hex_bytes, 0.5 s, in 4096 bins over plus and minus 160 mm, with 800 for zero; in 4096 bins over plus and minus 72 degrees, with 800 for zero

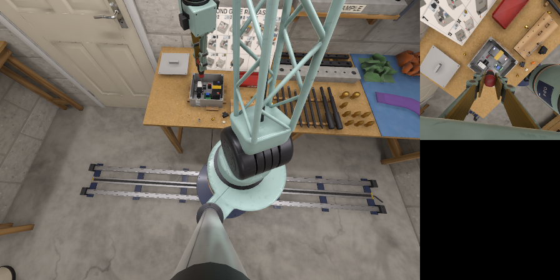R -42 510 572, 0 100 1, 50 1 -87, 28. Base. Head -45 69. Camera 1557, 0 93 36, 100 0 0

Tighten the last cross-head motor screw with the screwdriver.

8008008007FD807CD6FFF800800800800800
